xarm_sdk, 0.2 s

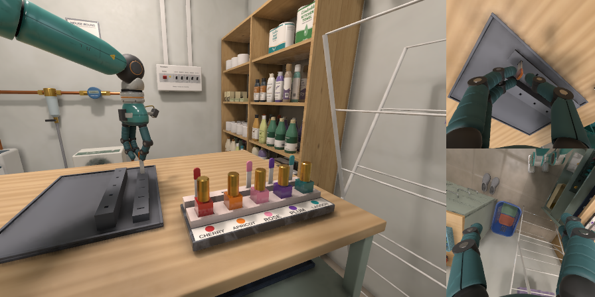R 329 -270 377, 0 0 -100, 0 100 0, 126, tips 0 -75 146, 12 74 147, -12 74 147. L 374 622 84, 0 1 -100, 24 -97 -1, 13, tips 0 16 145, 12 -15 146, -12 -14 146. Base. Head 45 14. Camera 174 66 239, 68 69 -25, 71 -70 0
right.set_servo_cartesian([329.1, -269.9, 376.9, -180.0, 0.0, -179.9])
right.set_gripper_position(850)
right.move_thumb(0.0, -74.9, 145.6)
right.move_index(11.5, 73.7, 146.7)
right.move_middle(-11.5, 73.7, 146.7)
left.set_servo_cartesian([373.8, 622.1, 84.2, -179.5, 0.0, 14.0])
left.set_gripper_position(91)
left.move_thumb(0.0, 15.9, 145.3)
left.move_index(11.5, -15.0, 146.1)
left.move_middle(-11.5, -14.3, 146.5)
base.move(0.0, 0.0, 0.0)
head.move(45.4, 14.3)

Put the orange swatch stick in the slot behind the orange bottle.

right.set_servo_cartesian([329.0, -269.9, 377.0, -180.0, -0.1, -179.9])
right.move_index(11.5, 73.6, 146.8)
right.move_middle(-11.5, 73.6, 146.8)
left.set_servo_cartesian([373.9, 622.2, 84.3, -179.5, 0.0, 14.0])
left.set_gripper_position(38)
left.move_thumb(0.0, 11.9, 145.3)
left.move_index(11.5, -11.0, 146.1)
left.move_middle(-11.5, -9.3, 146.5)
base.move(-0.1, 0.1, 0.0)
head.move(45.2, 14.3)
